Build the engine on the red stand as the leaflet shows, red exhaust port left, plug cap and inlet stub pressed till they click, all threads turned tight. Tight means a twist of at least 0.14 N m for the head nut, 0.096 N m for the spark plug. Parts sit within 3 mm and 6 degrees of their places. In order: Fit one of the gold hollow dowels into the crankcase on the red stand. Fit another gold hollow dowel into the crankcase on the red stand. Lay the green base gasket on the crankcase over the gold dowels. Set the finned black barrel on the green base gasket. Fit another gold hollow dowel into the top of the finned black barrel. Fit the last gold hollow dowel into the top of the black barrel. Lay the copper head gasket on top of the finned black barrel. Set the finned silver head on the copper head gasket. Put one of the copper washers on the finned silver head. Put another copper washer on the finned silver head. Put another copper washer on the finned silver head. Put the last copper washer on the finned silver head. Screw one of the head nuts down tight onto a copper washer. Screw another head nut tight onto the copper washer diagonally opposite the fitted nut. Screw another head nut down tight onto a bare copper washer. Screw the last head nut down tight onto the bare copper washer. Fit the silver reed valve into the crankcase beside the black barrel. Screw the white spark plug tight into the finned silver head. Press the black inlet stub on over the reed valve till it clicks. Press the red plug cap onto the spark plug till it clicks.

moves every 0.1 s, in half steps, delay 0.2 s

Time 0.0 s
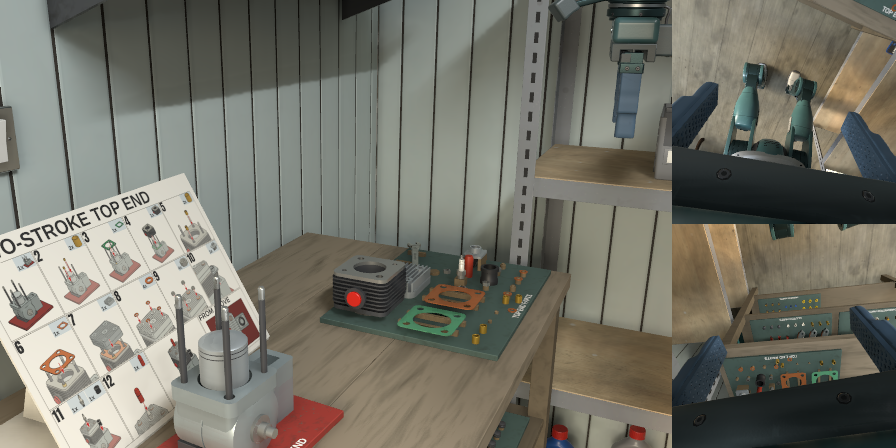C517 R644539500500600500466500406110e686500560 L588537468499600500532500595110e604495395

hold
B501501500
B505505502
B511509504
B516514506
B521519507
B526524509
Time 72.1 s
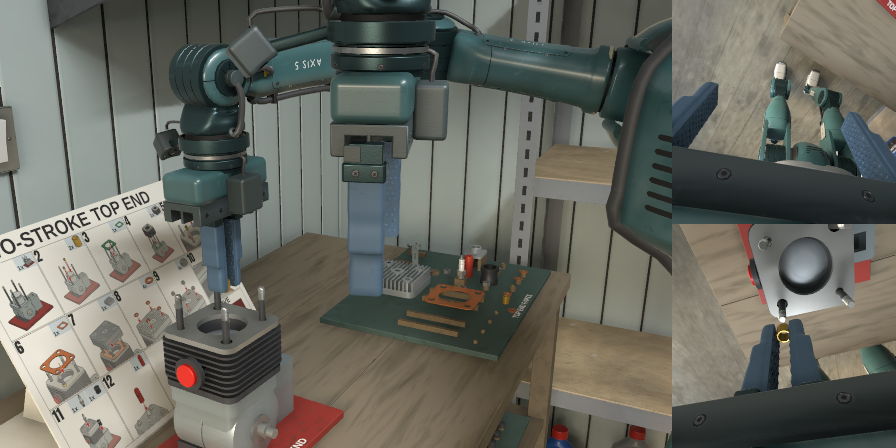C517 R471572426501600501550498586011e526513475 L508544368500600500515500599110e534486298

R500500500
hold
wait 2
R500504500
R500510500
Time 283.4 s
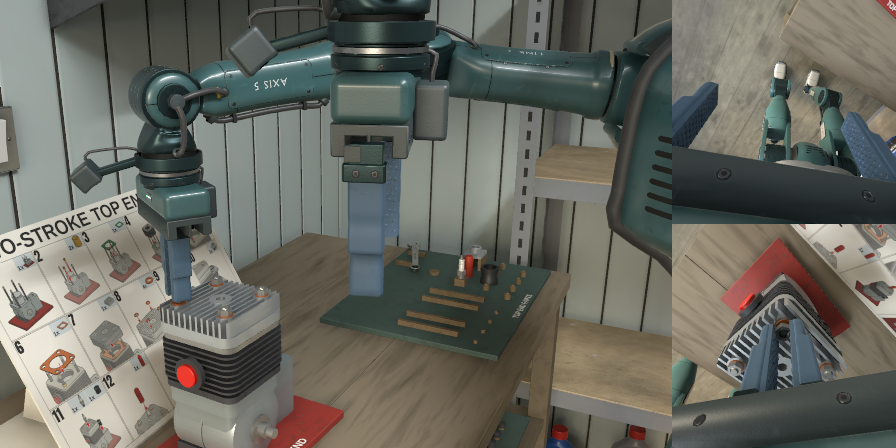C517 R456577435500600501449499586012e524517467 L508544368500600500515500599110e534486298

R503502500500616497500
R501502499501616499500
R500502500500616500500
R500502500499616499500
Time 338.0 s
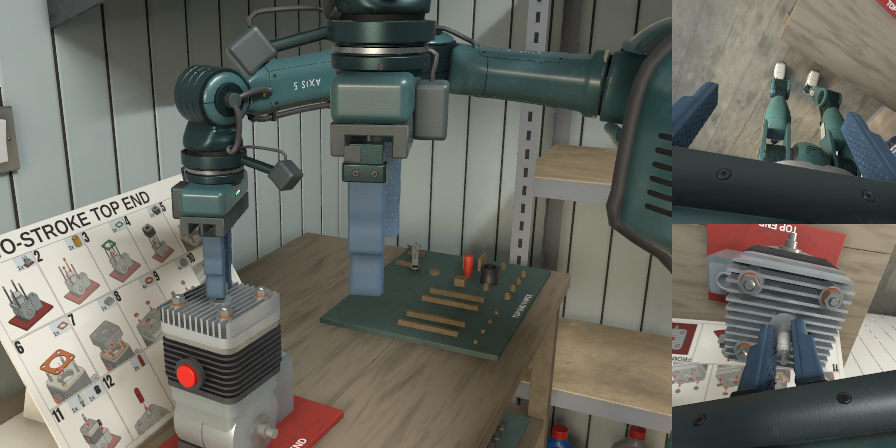C517 R467577438498600502489501401015e527518483 L508544368500600500515500599110e534486298

R499500499500616500500
R499500499500618500500e502486496
R499500499499618501500
R499500499500618503500
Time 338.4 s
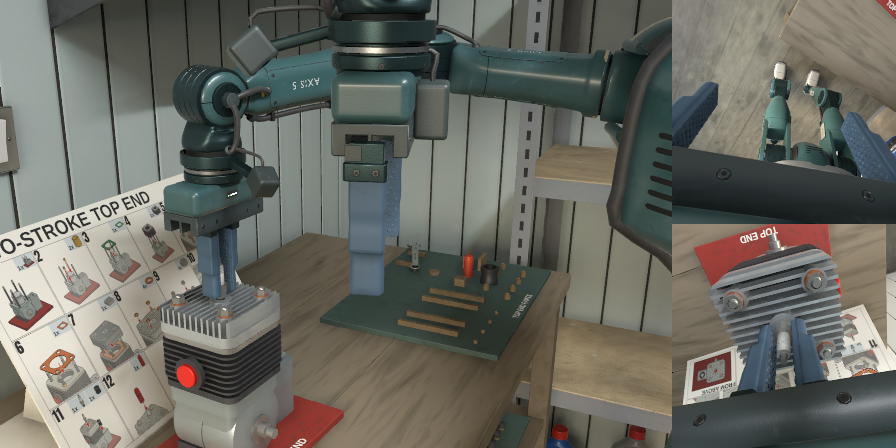C517 R467577438499600502439501421015e527518482 L508544369499600500515500599110e534485298

R499500499500618503500
R499500499499618501500
R499500499499618501500
R499500499500618503500
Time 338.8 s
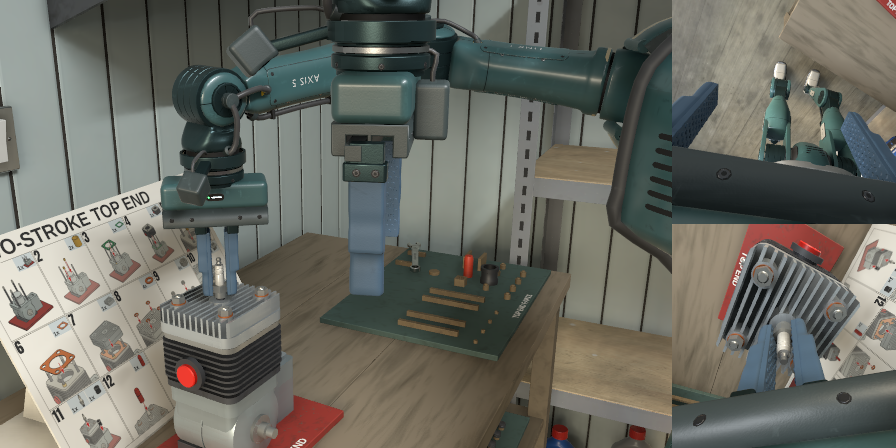C517 R467577438500600503400500495015e527516481 L508544369500600500515500599110e534486298

R497500497501618501500
R497500497501618501500
R497500497500618503500
R499500499500618503500
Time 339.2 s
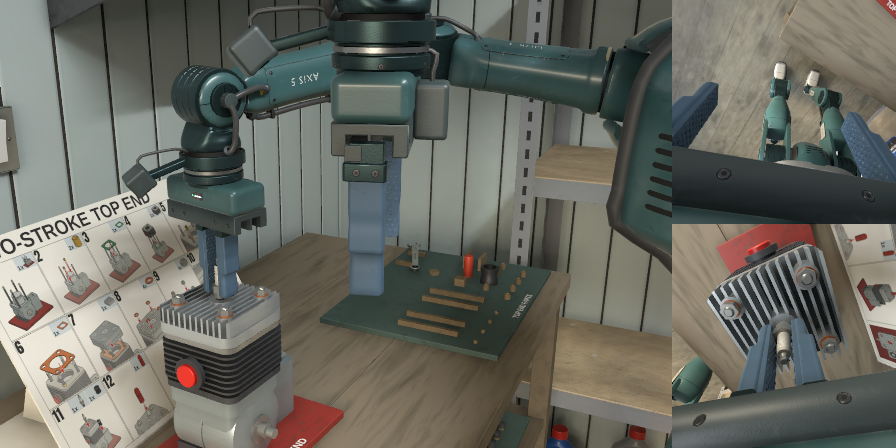C517 R468577438501600503431499572015e527515481 L508544369499600500515500599110e534486298

R497500500500618503500e500486497
R497502500500618503500
R497502500501618501500
R497502500501618501500
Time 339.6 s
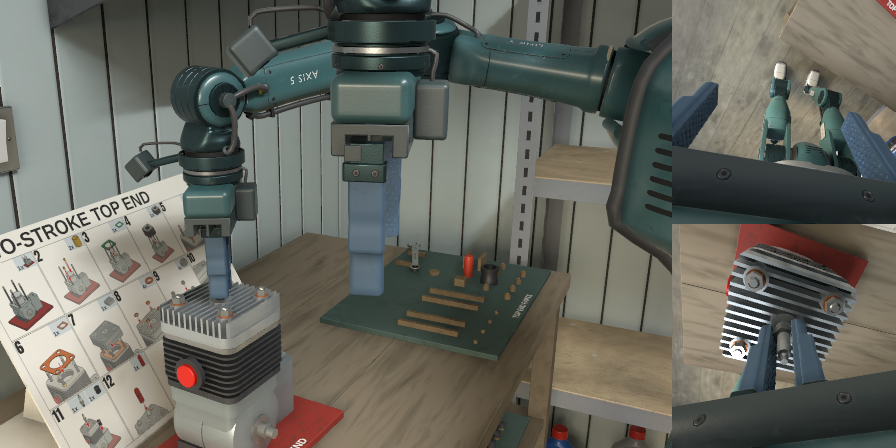C517 R468577438501600502510498600015e527513480 L508544368499600500515500599110e534486298

R497502500501618501500
R497502500501618501500
R497502500500618503500
R499502501500618503500
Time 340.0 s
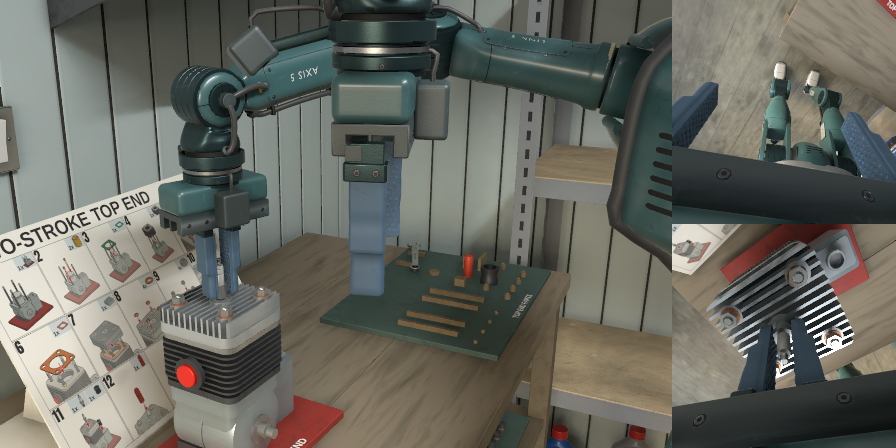C517 R467577438501600501575499566015e527511480 L508544368499600500515500599110e534485298

R499502501500618500500e503482494
R500502500500612500500
R500502500500578500500
R500502500500540500511
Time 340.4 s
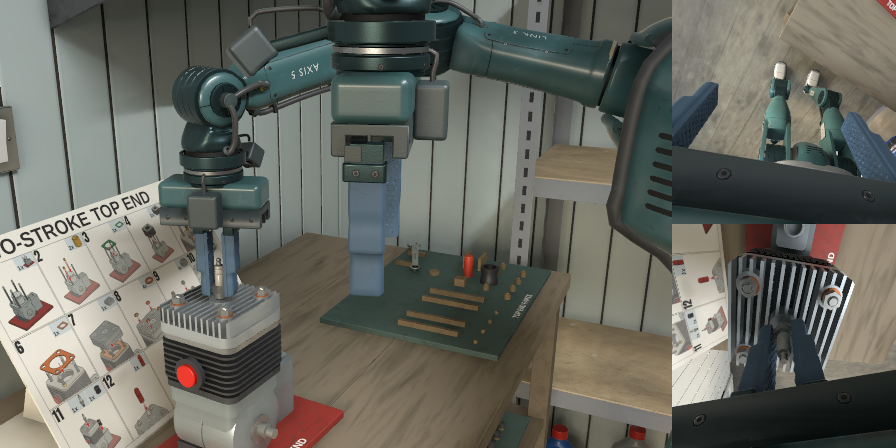C517 R467577438500600501597500475015e528509479 L508544368500600500515500599110e534485298

R500502500500514500500
R500500500500504500500
hold
hold
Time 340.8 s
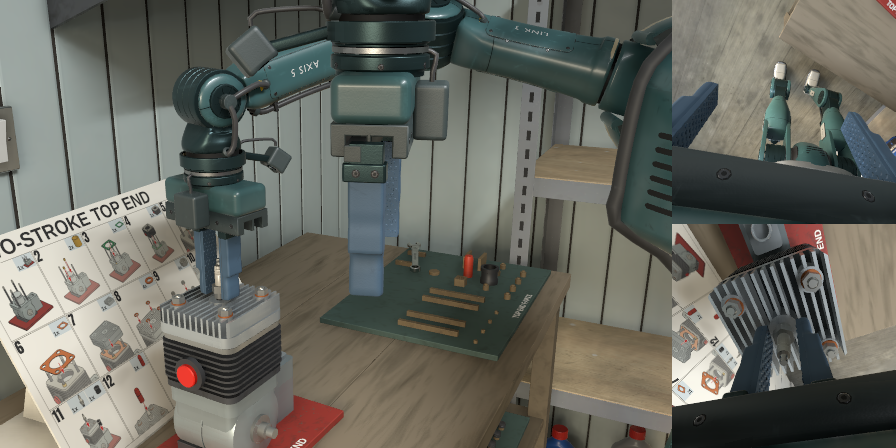C517 R467578438500600501581501441026e528507478 L508544368500600500515500599110e534485298

hold
R500500500500450500500
R500500500500400500500
R500500500500380500500
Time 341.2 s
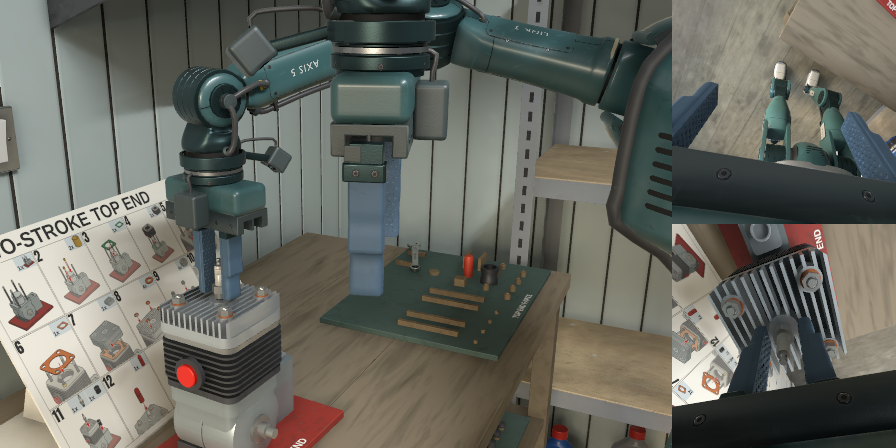C517 R467577438500600501582501443026e528507478 L508544368500600500515500599110e534485298

R500500500500378500500
R500500500501378499500
R500500500501378499500
R500500500500378500500
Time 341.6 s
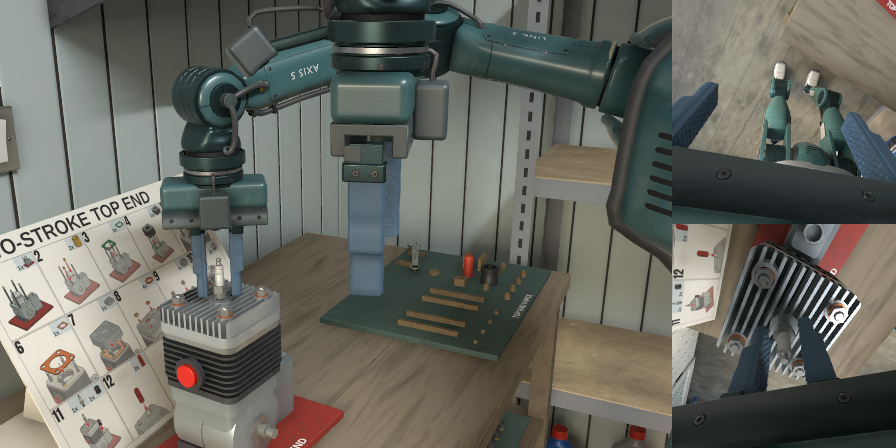C517 R467577438500600501599500516026e528510480 L508544368500600500515500599110e534485298

R499500501500378500500
R500500503501378499500
R500500500501378499500
R500500500499376499500
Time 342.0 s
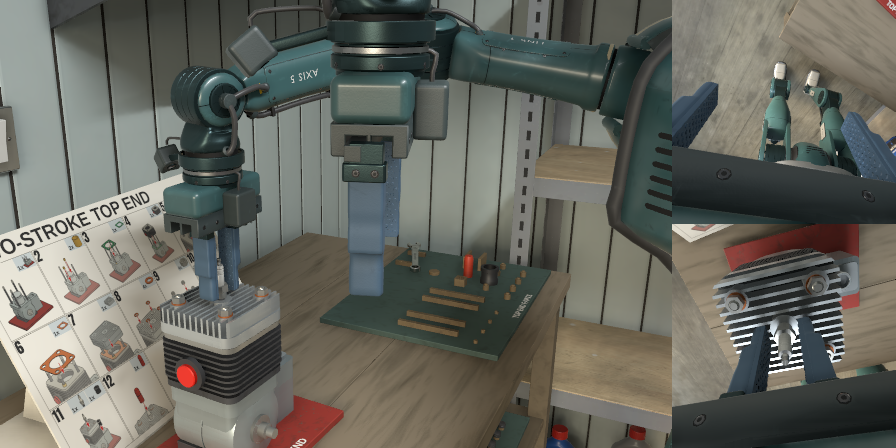C517 R467577438500600502540498592026e527513480 L508544368500600500515500599110e534485298

R500500500499376499500e501500501
R500500500500378500500
R499500499500378500500
R500500500501378499500
